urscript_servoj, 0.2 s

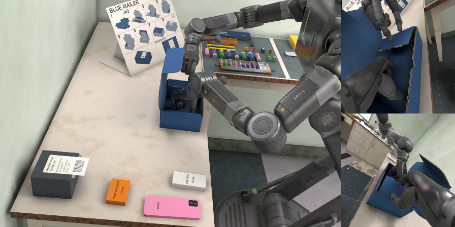R joints 49 45 -60 91 113 -54 -65, 442 -101 915, 3 37 -93, 7 93 37, 17, tips 22 30 120, 15 80 125, 6 44 74, -10 41 66, -22 39 59. L joints 45 28 -63 96 50 -57 1, 452 25 837, 1 0 -100, -57 82 0, 50, tips 13 -2 124, 13 -92 126, 6 -44 73, -10 -40 65, -21 -40 58. Torso joints 344. Base. Camera 495 1344 1694, 1 -84 -55, -99 -6 9
servoj([0.8534, 0.7930, -1.0449, 1.5925, 1.9775, -0.9346, -1.1407]) # right
rq_move(210) # right
set_thumb([0.022, 0.030, 0.120]) # right
set_index([0.015, 0.080, 0.125]) # right
set_middle([0.006, 0.044, 0.074]) # right
set_ring([-0.010, 0.041, 0.066]) # right
set_little([-0.022, 0.039, 0.059]) # right
servoj([0.7841, 0.4955, -1.1056, 1.6711, 0.8791, -0.9967, 0.0208]) # left
rq_move(121) # left
set_thumb([0.013, -0.002, 0.124]) # left
set_index([0.013, -0.092, 0.126]) # left
set_middle([0.006, -0.044, 0.073]) # left
set_ring([-0.010, -0.040, 0.065]) # left
set_little([-0.021, -0.040, 0.058]) # left
set_torso([0.344])
set_base([0.000, 0.000, 0.0000])

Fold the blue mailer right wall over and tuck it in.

servoj([0.8461, 0.7608, -1.0702, 1.5479, 1.9506, -0.9446, -1.1694]) # right
rq_move(125) # right
set_thumb([0.009, -0.003, 0.123]) # right
set_index([0.015, 0.081, 0.125]) # right
set_ring([-0.010, 0.041, 0.065]) # right
set_little([-0.021, 0.039, 0.058]) # right
servoj([0.7696, 0.4921, -1.1194, 1.6464, 0.8784, -0.9853, 0.0050]) # left
rq_move(109) # left
set_thumb([0.015, 0.000, 0.125]) # left
set_index([0.015, -0.095, 0.126]) # left
set_middle([0.006, -0.044, 0.072]) # left
set_ring([-0.010, -0.040, 0.064]) # left
set_torso([0.343])
set_base([0.000, 0.000, 0.0013])
